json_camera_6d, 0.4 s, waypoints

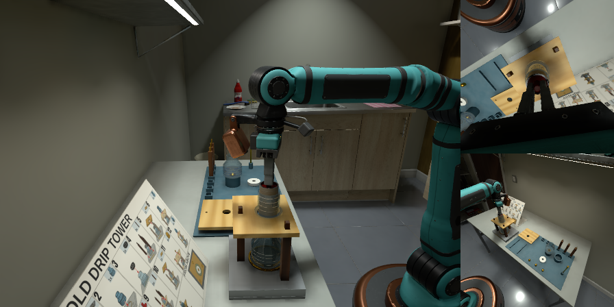R 96 61 692, 3 94 33, -25 32 -91, 13. Camera 562, -2 -94 -33
{"arm": {"position": [0.096, 0.061, 0.692], "rotation": [0.967, 0.057, -0.250, -0.255, 0.324, -0.911], "gripper": 0.013}}

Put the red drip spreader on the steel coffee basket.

{"arm": {"position": [0.096, 0.062, 0.693], "rotation": [0.967, 0.056, -0.250, -0.255, 0.324, -0.911], "gripper": 0.031}}
